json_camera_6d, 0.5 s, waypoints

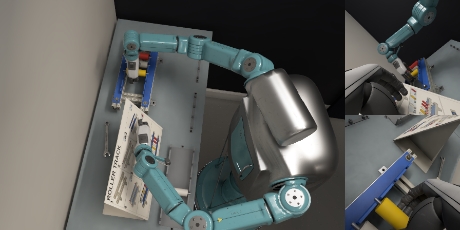R -168 -199 1715, 1 0 100, -15 99 1, 37, tips 15 21 124, 22 73 125, 4 73 125. L -114 74 1490, -11 0 99, 11 99 1, 39, tips 15 -20 124, 21 -74 125, 4 -74 125. Base. Camera 2365, 4 -42 -91
{"right": {"position": [-0.168, -0.199, 1.715], "rotation": [0.989, 0.149, -0.008, -0.149, 0.989, 0.006], "gripper": 0.037, "thumb": [0.015, 0.021, 0.124], "index": [0.022, 0.073, 0.125], "middle": [0.004, 0.073, 0.125]}, "left": {"position": [-0.114, 0.074, 1.490], "rotation": [0.987, -0.115, 0.112, 0.114, 0.993, 0.011], "gripper": 0.039, "thumb": [0.015, -0.020, 0.124], "index": [0.021, -0.074, 0.125], "middle": [0.004, -0.074, 0.125]}, "base": [0.000, 0.000, 0.000]}

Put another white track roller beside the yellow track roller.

{"right": {"position": [-0.168, -0.199, 1.698], "rotation": [0.989, 0.149, -0.008, -0.149, 0.989, 0.006], "gripper": 0.038, "thumb": [0.015, 0.021, 0.124], "index": [0.022, 0.072, 0.125], "middle": [0.004, 0.073, 0.125]}, "left": {"position": [-0.113, 0.056, 1.451], "rotation": [0.987, -0.115, 0.112, 0.114, 0.993, 0.011], "gripper": 0.039, "thumb": [0.015, -0.020, 0.124], "index": [0.021, -0.074, 0.125], "middle": [0.004, -0.074, 0.125]}, "base": [0.000, 0.000, 0.000]}
